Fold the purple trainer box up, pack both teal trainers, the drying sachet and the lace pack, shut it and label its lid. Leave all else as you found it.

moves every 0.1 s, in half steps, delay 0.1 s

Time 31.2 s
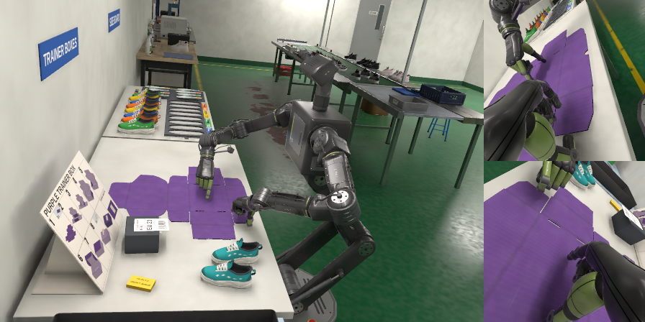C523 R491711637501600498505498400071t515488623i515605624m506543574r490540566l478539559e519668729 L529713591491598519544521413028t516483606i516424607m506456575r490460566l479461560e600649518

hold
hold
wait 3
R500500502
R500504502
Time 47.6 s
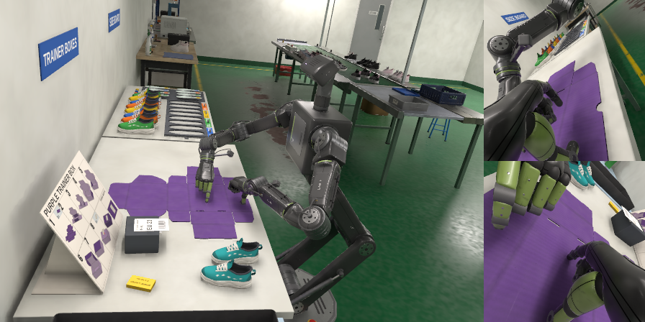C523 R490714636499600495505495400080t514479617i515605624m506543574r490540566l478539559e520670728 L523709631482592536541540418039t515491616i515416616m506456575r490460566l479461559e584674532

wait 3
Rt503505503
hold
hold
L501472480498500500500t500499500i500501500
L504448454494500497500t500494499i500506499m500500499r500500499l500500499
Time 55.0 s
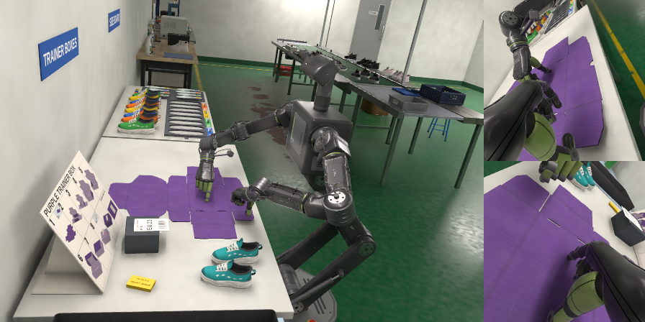C523 R490714636500600495506495400080t514479617i515605624m506543574r490540566l478539559e521670729 L527706596491598519544521413026t516481606i516423608m506456574r490460566l479461560e596650518

L501564484
L497542506
L494510521t500501500
L494486523
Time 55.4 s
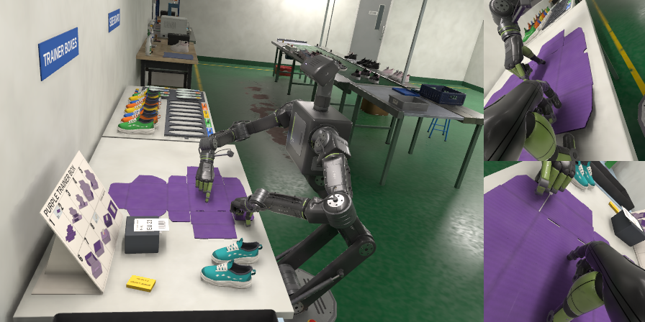C523 R490714636499600495506495400080t514479617i515605624m506543574r490540566l478539559e521670729 L528716594491598519544521413028t516482606i516423608m506456574r490460566l479461560e597653519

L495472517
L495458517
L494452523502498500500t500502501i500498501
L494458534508498503500
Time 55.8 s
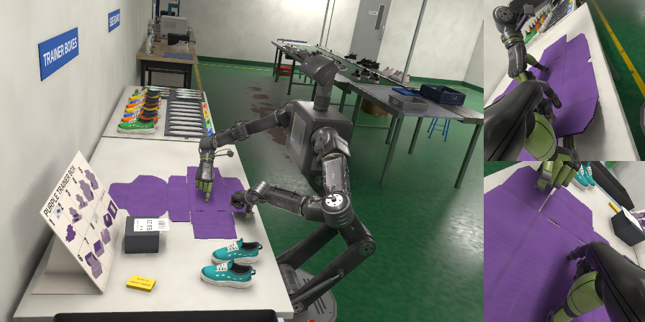C523 R490714636499600495506495400080t514479617i515605624m506543574r490540566l478539559e521670729 L527709599491598519544521413028t516483607i516423608m506456574r490460566l479461560e596653519

Ri502486504 L495462542513500506500t499505504i499496504
L494462548517500509500t499505505
L491462551517500509500t499507508i499495507
Ri501487503 L491466555517500507500t499505506
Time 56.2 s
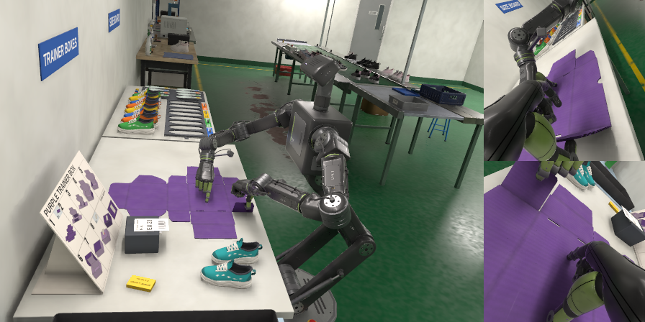C523 R490714636499600495505495400080t515479617i516605624m506543574r490540566l478539559e521670729 L526700608486595529543532416037t514490612i515418612m506456574r490460566l479461560e594654520

L490476559515500507500t500503504
L488496563t500500502
L488516561t501498501
L489530553t500497500
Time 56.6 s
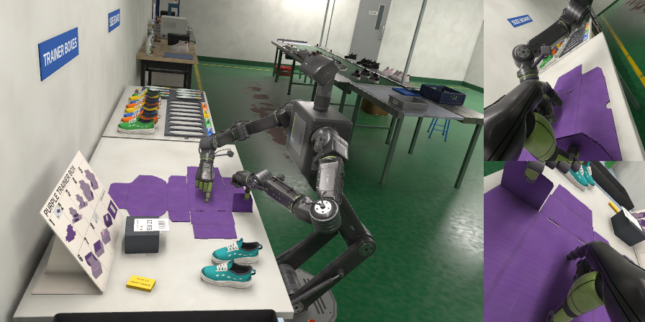C523 R490714636499600495505495400080t515479617i515605624m506543574r490540566l478539559e521670729 L524697621482591536542540419044t513495617i515415617m506456574r490460566l479461560e589662523

L491540545t501497499
L492544535
L494544525t502498499
L495538515
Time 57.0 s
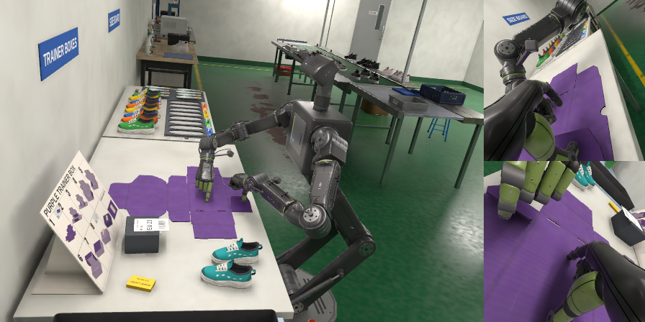C523 R490714636499600495505495400080t515479617i515605624m506543574r490540566l478539559e520670729 L523704630482592536542540418041t514492617i515415617m506456574r490460566l479461560e584672531

L497526508t501499499
L497514504
Lt501501500
hold
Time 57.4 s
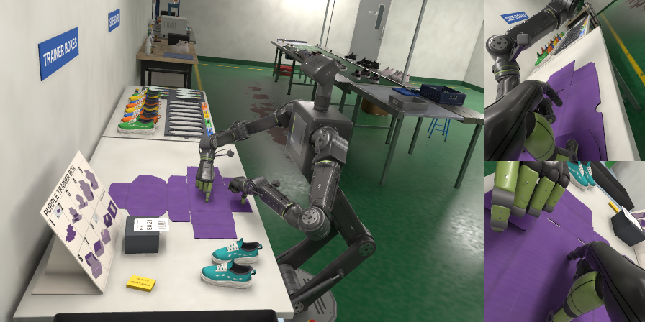C523 R490714636499600495506495400080t514479617i515605624m506543574r490540566l478539559e521670729 L523709631482592536542540418038t515489614i515415617m506456574r490460566l479461560e584675533

L497508504502500500500
Lt501502502
Lt502503502
hold
L497510504t502503502
Lt502503502
Lt502503502
Lt502504502
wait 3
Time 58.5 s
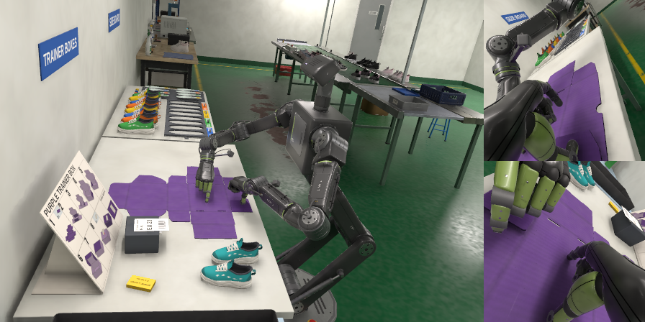C523 R490714636499600495505495400080t515479617i515605624m506543574r490540566l478539559e521670729 L523709632482592536542540418039t515490615i515415617m506456574r490460566l479461560e584675533

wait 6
Lt503504501
hold
hold
hold
hold
hold
Lt502504501
hold
hold
hold
hold
hold
Lt502503501
hold
L500500500
L501470492
L499438484502498500500t502502500i500501499
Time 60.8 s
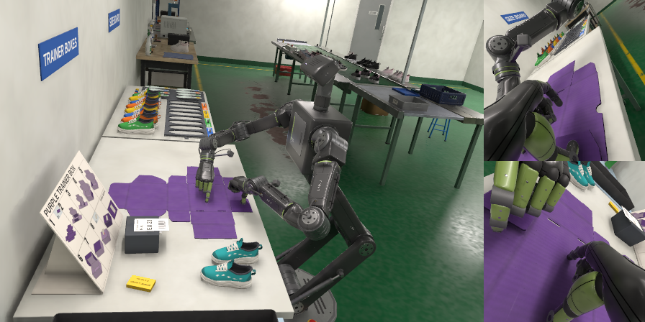C523 R490714636499600495506495400080t515479617i515605624m506543574r490540566l478539559e521670729 L523708632482592536542540418041t516492615i515415617m506456574r490460566l479461560e584675533

L494422475500496500500t500499500
L486428463498494498500t498495495i500504495
L463448443495492495500t499492499i501506500m500500499
L441468425491490494500t500485497i502513498m500500497r500500497l500500498
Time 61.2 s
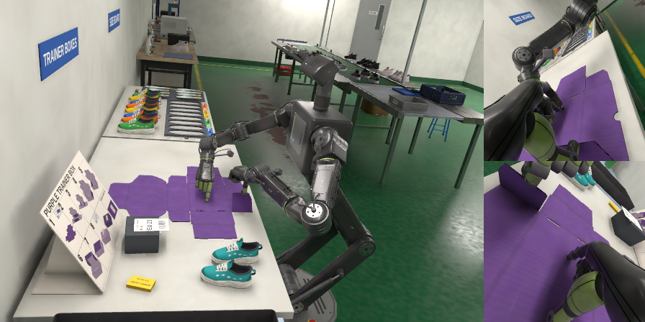C523 R490714636499600495505495400080t515479617i515605624m506543574r490540566l478539559e520670729 L522694626481592535544540420038t516490614i515418614m506456574r490460566l479461560e583668528

L430478420489488494500t500496494i500502494m500500501r500500501l501500500
L426486421491488494500t500497499i500503498m500500499r500500499l500500499
L420500430493490495500t499508500i499493499m500500501r500500501l500500501
L413514437493492495500t500499499i501502497
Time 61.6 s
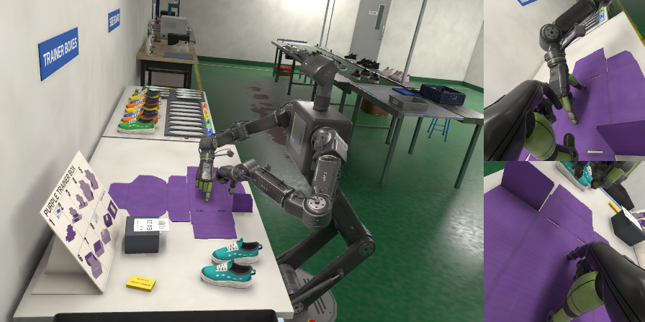C523 R490714636499600495506495400080t515479617i515605624m506543574r490540566l478539559e520670729 L506689607483595526553532422026t516482610i516425611m506456573r490460565l479461559e581659524

L408526442493494495500t500503498i500496498m500500501r500500501
L408534446494494497500t500496498i500503499
L409536450494494497500t501500498i500499499e451510524
R504540511 L409534450494494497500t500500498
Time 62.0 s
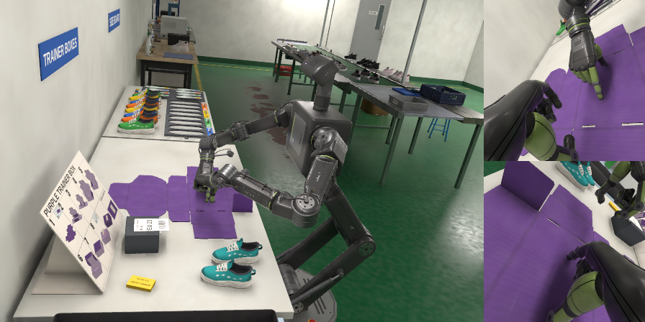C523 R490714636500600495506495400080t515479617i516605624m506543574r490540566l478539559e521670729 L487695594485596522558527423027t516482608i516424609m506456574r490460566l479461559e573661528

L407532448494492497500
L411536451494492497500
R504538513 L422542457494494499500
L439552466496496499500
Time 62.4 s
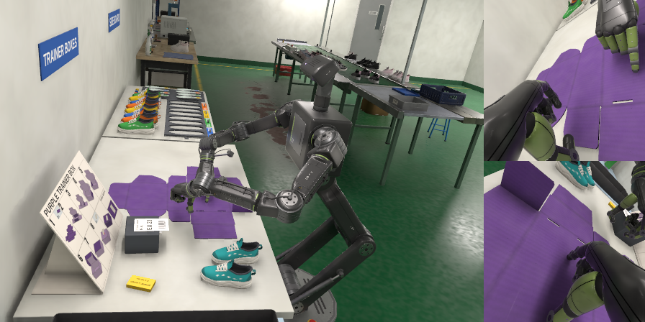C523 R490714636499600495506495400080t515478617i516605624m506543574r490540566l478539559e520670729 L470701585487597519562523425028t516483607i516423607m506456574r490460566l479461559e561663536

L467558480
L489554494
L498532500498498502500
Ri500486503
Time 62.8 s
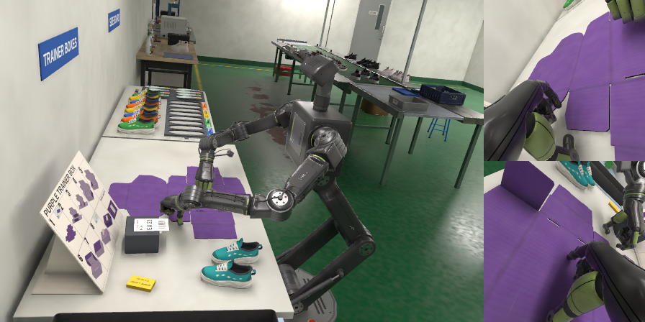C523 R490714636500600495506495400080t515478617i516605624m506543574r490540566l478539559e520670729 L462713580487598517563521425028t516483607i516423607m506456574r490460566l479461559e555667543

L500500502
hold
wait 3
L502500500
hold
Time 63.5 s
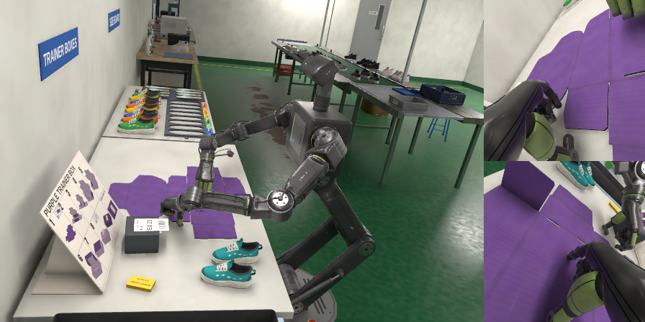C523 R490714636500600495506495400081t515479617i515605624m506543574r490540566l478539559e520670729 L462714580487598516563521425028t516483607i516423607m506456574r490460566l479461559e555667543

L500498502
hold
hold
hold
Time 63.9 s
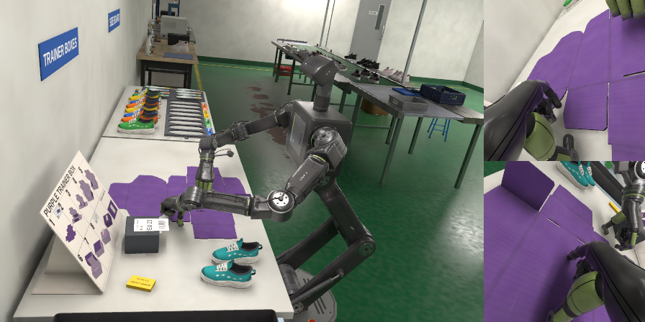C523 R490714636500600495506495400081t515478617i515605624m506543574r490540566l478539559e520670729 L462714580487598516563521425028t516483607i516423607m506456574r490460566l479461559e555667542

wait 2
Rt503506503 L500502500
L500504500
L498508502
L498508502
L500508502
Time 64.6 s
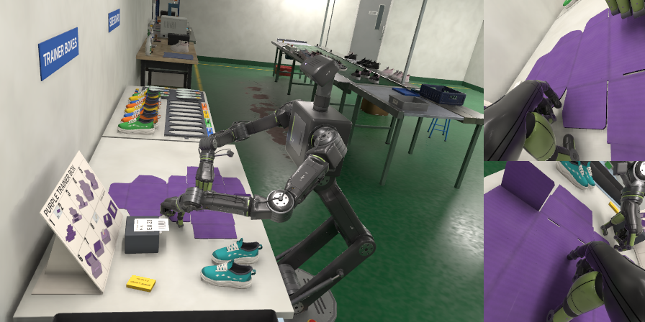C523 R490714636500600495506495400080t515479617i515605624m506543574r490540566l478539559e521670729 L462715580487598516563521425028t516483607i516423607m506456574r490460566l479461559e555668543

L500508500
L500500500
hold
Rt503505503
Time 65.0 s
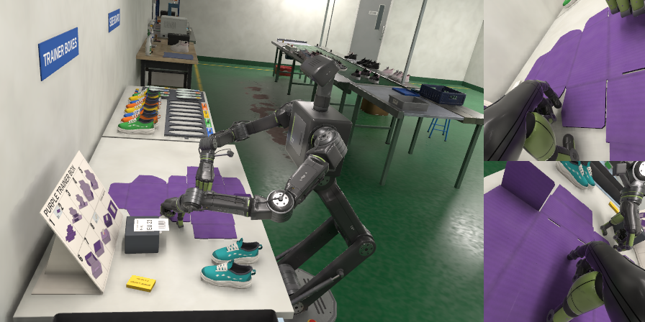C523 R490714636500600495506495400080t515479617i515605623m506543574r490540566l478539559e521670729 L462716580487598516563521425028t516483607i516423607m506456574r490460566l479461559e555668543

hold
hold
Lt501500500
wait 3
L497500518
L495500532
L494500523t500501500
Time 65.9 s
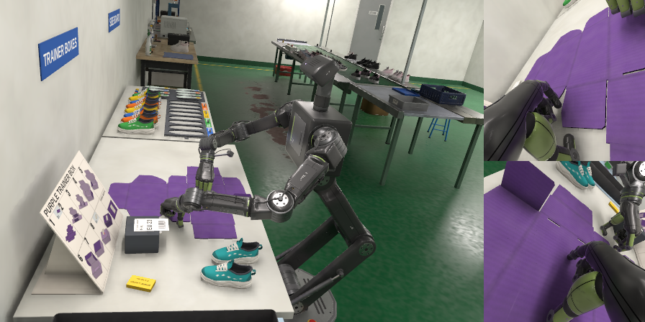C523 R490714636500600495506495400080t515479617i515605624m506543574r490540566l478539559e521670729 L462716581487598516563521426028t516483607i516423607m506456574r490460566l479461559e555668543

L496500510
Ri501486503
hold
Lt501498499
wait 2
Ri502486504
L497498508t501498499
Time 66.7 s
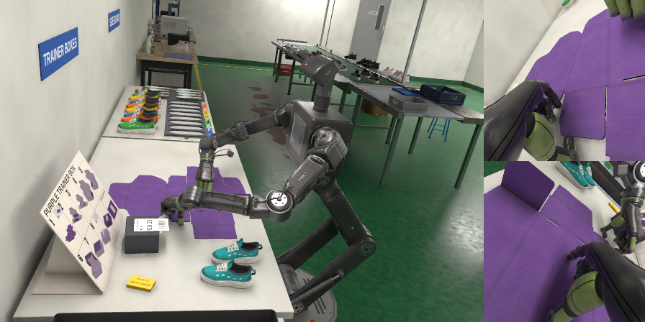C523 R490714636500600495506495400080t515479617i515605623m506543574r490540566l478539559e521670729 L461716583487598516563521425029t516484607i516423607m506456574r490460566l479461559e554668544

Rt502506503 L497494508
L496490510
L496484510t501497499
L496478512
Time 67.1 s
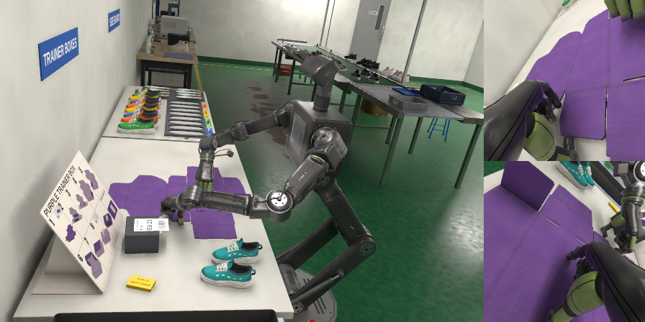C523 R490714636500600495505495400080t515479617i516605624m506543574r490540566l478539559e521670729 L461715583487598516563520425029t516484607i516423607m506456574r490460566l479461559e554668544

R504538511 L496472513t502497499
Rt502505503i501486503 L495468515
L495468519t502497498
L495472519
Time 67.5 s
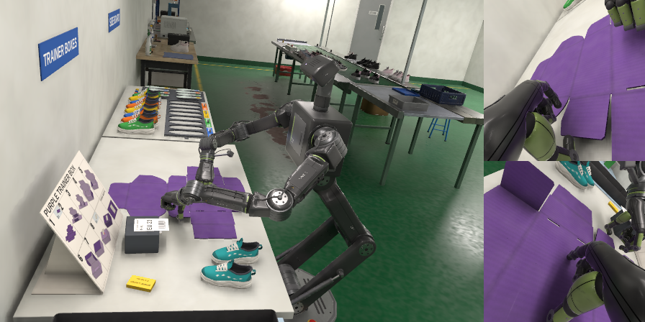C523 R490714636500600495505495400080t515479617i516605624m506543574r490540566l478539559e521670729 L461710584487598516563521425029t515484607i516423607m506456574r490460566l479461559e554666543

L497482506
L500500490
L502536478
L504564478t500502501
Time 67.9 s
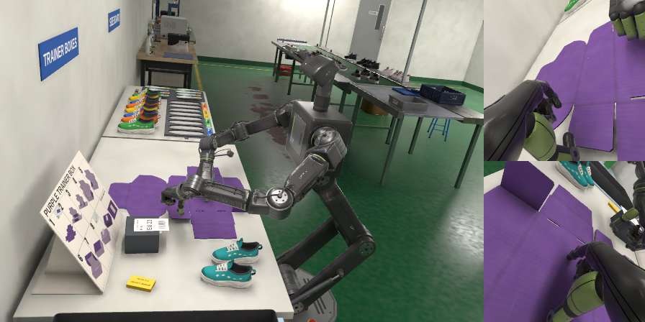C523 R490714636500600495505495400080t515479617i516605624m506543574r490540566l478539559e521670729 L461706585487598516563521425026t517481606i516423607m506456574r490460566l479461559e554665542

L500550500t499502501
L494514521t499502501
L494488523
L497474518
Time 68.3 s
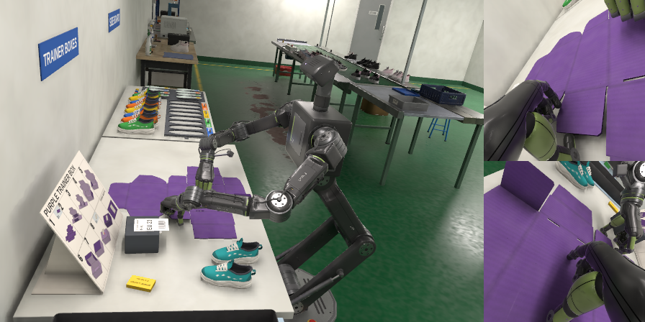C523 R490714636500600495505495400080t515479617i516605624m506543574r490540566l478539559e521670729 L461715584487598516563521425028t516483607i516423607m506456574r490460566l479461559e554669544

Ri500486503 L497462516
Rt501506503 L495452519t499502501i499498501e491476490
L491456527505500505500t499503501
L490462535511500510500t499505503i499496504
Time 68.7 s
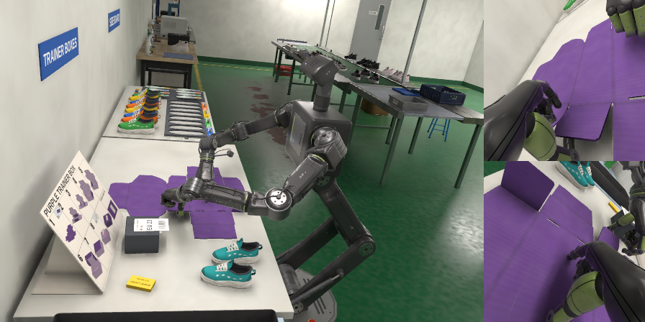C523 R490714636500600495505495400080t515478617i515605624m506543574r490540566l478539559e521670729 L460708588487598516563521425029t516484607i516423608m506456574r490460566l479461559e553666543

L491464543514500511500t499504504
L490460549514500512500t500505506i500495507
L491464555514500512500t499505506
L490474559513500510500
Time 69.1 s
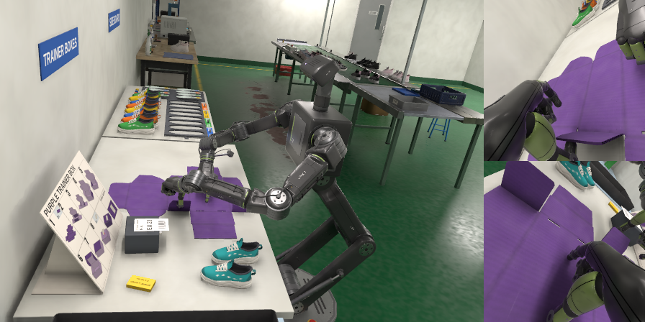C523 R490714636500600495506495400080t514479617i515605623m506543574r490540566l478539559e521670729 L458699597479594525561533428039t514491612i515417613m506456574r490460566l479461559e553667544

L488494563509500506500t501501503
L488512561504500503500t501499501
L489530555t501497500
Ri502486504 L490538547
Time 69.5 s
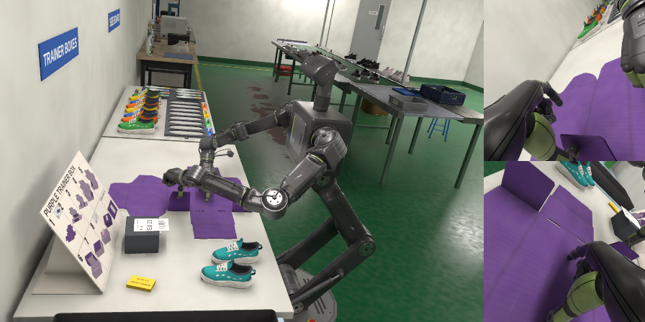C523 R490714636500600495505495400080t514479617i515605623m506543574r490540566l478539559e521670729 L456697610474591531559540430043t514494617i515415616m506456574r490460566l479461559e550669549

L492544537t501497499
L494546525
L495540515t501498499
L496528510
